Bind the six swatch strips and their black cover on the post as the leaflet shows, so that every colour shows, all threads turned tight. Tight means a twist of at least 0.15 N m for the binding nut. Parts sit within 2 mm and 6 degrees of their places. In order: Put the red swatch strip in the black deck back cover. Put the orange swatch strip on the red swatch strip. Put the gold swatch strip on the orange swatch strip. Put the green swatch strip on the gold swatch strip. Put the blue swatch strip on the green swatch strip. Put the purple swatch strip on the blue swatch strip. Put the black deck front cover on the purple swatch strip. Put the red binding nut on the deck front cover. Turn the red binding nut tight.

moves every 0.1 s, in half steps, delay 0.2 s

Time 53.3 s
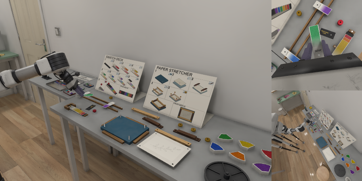C524 R403652577557582500499500400033e401570500

R478504471500540500500
R478506471498540500500
R476508473498540500500
R476512473498540500500
R478514473500540500500
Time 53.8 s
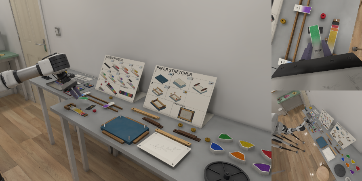C524 R398653570554582480465500406033e400574505

R478516473500540500500e497512516
R476524471500536500500e495504516
R476532471498532500500e493494516
R481532477498520500500e495498512
R487526485500508500500
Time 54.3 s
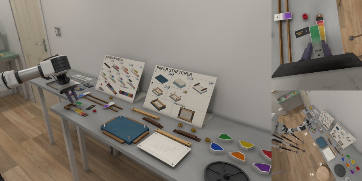C524 R392659563544582464437500422033e400576508

R494516492
hold
hold
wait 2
R498502500
R498504500
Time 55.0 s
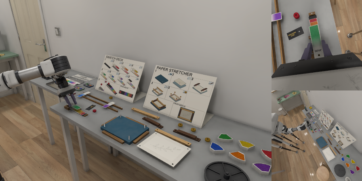C524 R390662561543582462434500425033e399577509

R498506500
R500506500
R500506500
R500508500
R500510500
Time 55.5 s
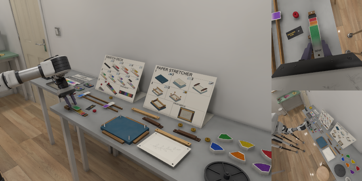C524 R390663561543582462434500425033e399577510

R500512500
R500510500
R500508500
R500506500
hold
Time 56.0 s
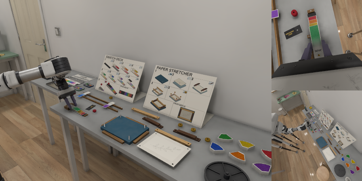C524 R390666561543582462434500425033e399579510

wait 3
R500502500500500500513
hold
R500502500
hold
hold
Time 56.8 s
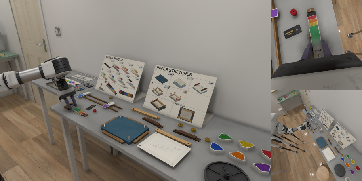C524 R390667561543582462434500425033e399579510

hold
hold
hold
R500488500500500500506
R500474504
R503454512500492500500
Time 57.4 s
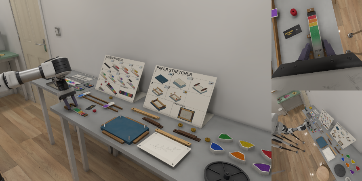C524 R390666561543582462434500425052e399579510

R503442520500484500500
R506446528500474500500
R506462534500466500500
R506476538500460500500
R507480542500458500500
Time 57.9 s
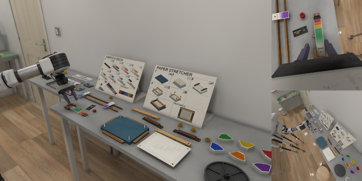C524 R391655565548582468445500417052e398571509

R507486544500458500500
R505490544500460500500
R505492544502460500500
R505494546502460500500
R507498546500460500500
